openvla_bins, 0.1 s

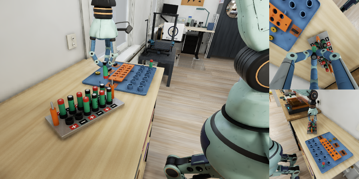R -107 -98 555, -5 87 50, -11 49 -86, 13, tips 0 -14 146, 12 7 146, -14 7 146. Base. Camera 353, 6 -87 -49

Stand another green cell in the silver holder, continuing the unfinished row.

119 134 111 128 128 128 1 128 128 128 128 128 128 128 128 128 128 128 128
